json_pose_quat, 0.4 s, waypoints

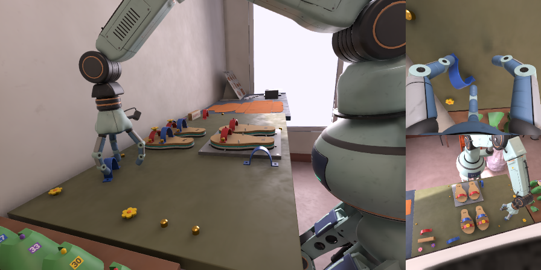R 566 154 33, -1 2 -100, -79 61 2, 79, tips 0 -47 147, 41 23 146, -41 24 146. Base. Camera 161 571 254, 33 -90 -29, -94 -32 -8
{"arm": {"position": [0.566, 0.154, 0.033], "rotation": [0.002, -0.443, 0.896, 0.009], "gripper": 0.079, "thumb": [0.000, -0.047, 0.147], "index": [0.041, 0.023, 0.146], "middle": [-0.041, 0.024, 0.146]}, "base": [0.000, 0.000, 0.000]}

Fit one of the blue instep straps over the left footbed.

{"arm": {"position": [0.566, 0.154, 0.067], "rotation": [0.001, -0.443, 0.896, 0.010]}}
